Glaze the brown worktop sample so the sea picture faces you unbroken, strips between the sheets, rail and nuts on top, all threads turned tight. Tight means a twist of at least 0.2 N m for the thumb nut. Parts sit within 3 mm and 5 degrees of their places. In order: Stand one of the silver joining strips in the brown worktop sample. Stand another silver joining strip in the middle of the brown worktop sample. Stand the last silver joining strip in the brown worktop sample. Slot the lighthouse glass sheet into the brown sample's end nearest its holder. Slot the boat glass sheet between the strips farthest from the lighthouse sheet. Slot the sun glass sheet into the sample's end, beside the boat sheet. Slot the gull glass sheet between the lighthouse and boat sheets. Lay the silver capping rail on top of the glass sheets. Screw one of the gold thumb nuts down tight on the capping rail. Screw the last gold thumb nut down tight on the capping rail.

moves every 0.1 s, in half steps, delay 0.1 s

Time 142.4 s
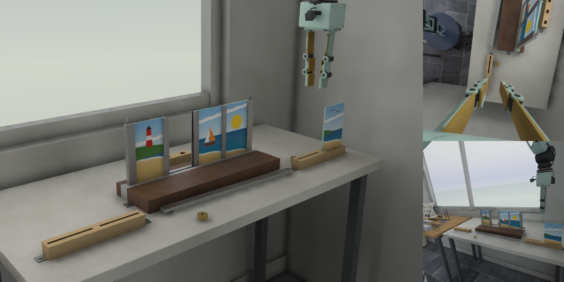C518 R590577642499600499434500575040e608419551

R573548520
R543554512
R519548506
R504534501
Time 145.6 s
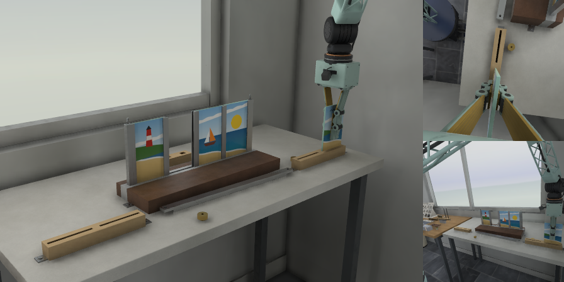C518 R604622646500600500434500575005e614446573

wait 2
R500486500
R500470500
R500442500
R500420500
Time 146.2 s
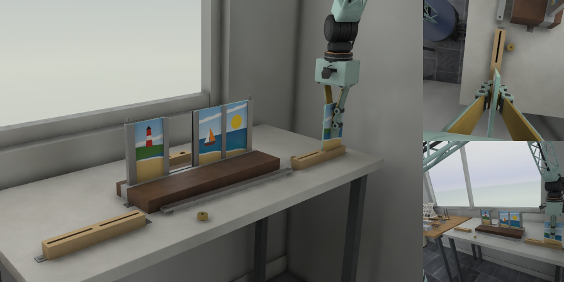C518 R604619646500600500434500575005e614444571

R500392500
R497376497
R488368495
R477368490
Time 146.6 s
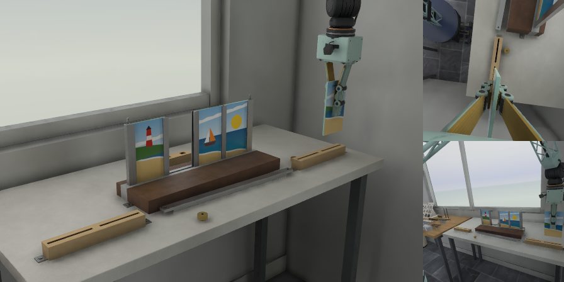C518 R604598646500600501434499575005e615431562

R456374480
R436386470
R413410459
R395430452
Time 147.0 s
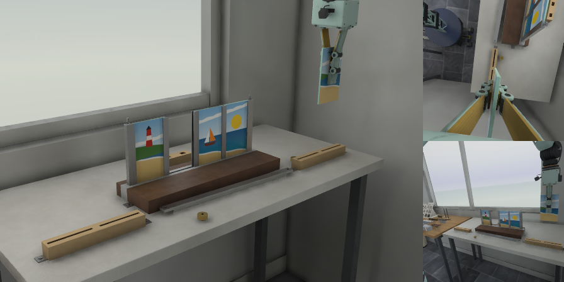C518 R596572642500600501434499576005e612416548

R384456447
R379476443
R375490442
R375496442
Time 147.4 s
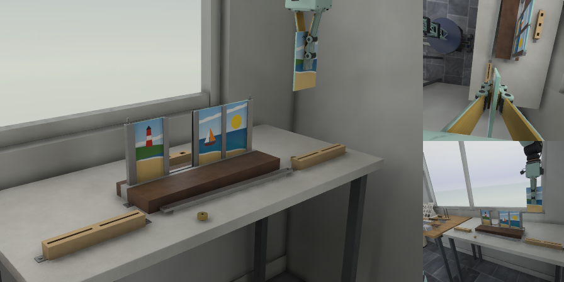C518 R572561631501600501434500576005e600409537

R375500442
R375500442
R375500442
R375500442
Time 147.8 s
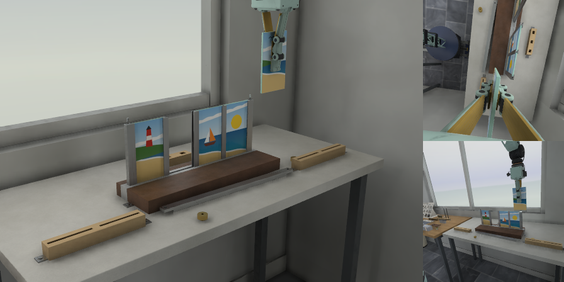C518 R545561618502600501434501576005e586408531

R376500440
R376500440
R375500442
R376500443
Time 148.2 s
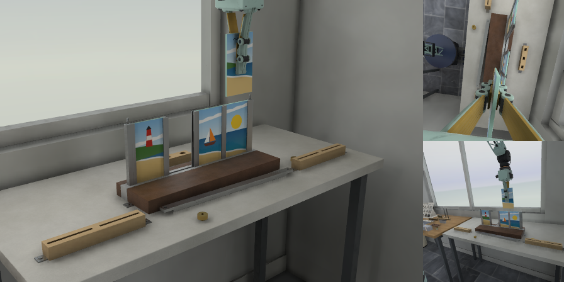C518 R519561605502600500434501576005e572410524

R379500443
R382500446
R397510453
R419520462
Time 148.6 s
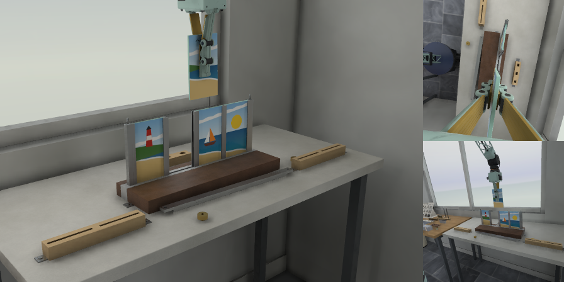C518 R493561593502600500434501575005e558414519

R448530475
R474538487
R491532498
R499518501
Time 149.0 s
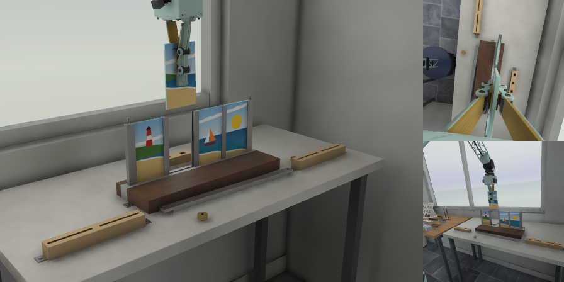C518 R480567587501600500434501575005e550419518

hold
R500502500
hold
R500498500
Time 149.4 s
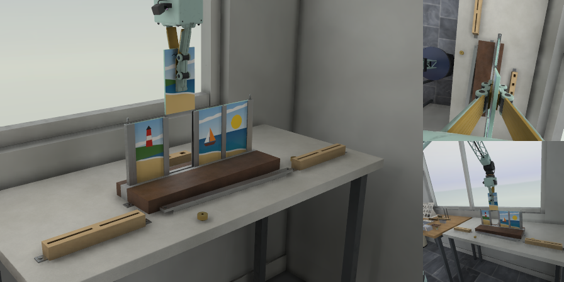C518 R480570587500600500434500575005e550419518

hold
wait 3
R500502500
R500508500
R500510500
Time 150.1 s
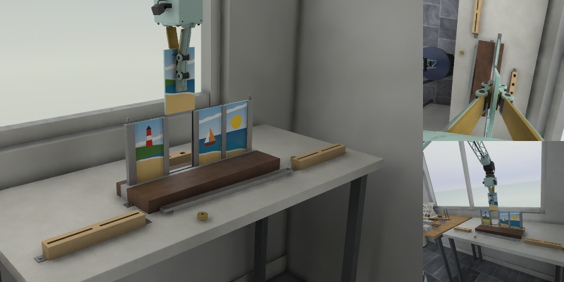C518 R480570587500600500434500575005e549419518

R500510500
R500508500
R500508500
R500504500
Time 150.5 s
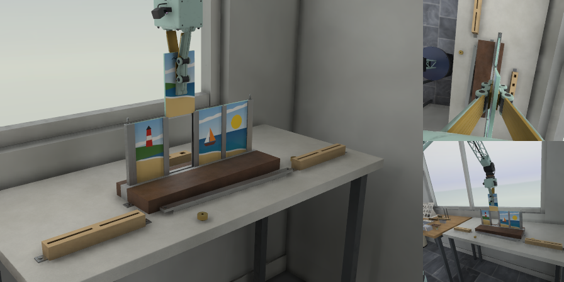C518 R480572587500600500434500575005e549421519

hold
hold
R500508500
R501522499
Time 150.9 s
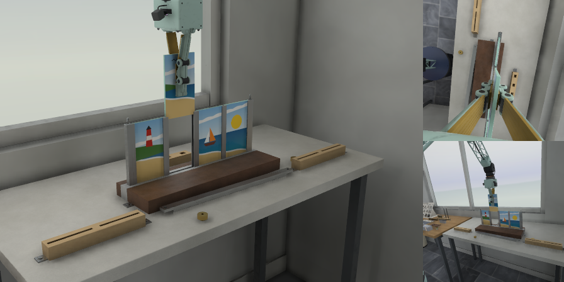C518 R480573587500600500434500575005e548421519

R500544500
R500562500
R500582500
R503592500501500501500
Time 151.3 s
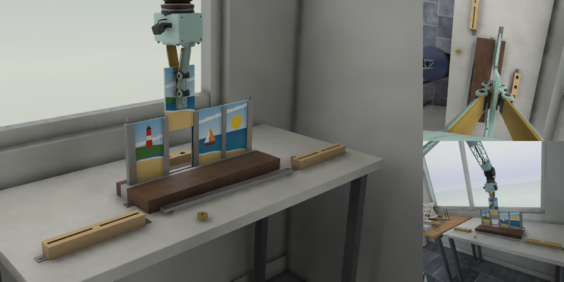C518 R480584587501600499434501575005e546425522

R503594500
R500592500
R500582500
R501566499
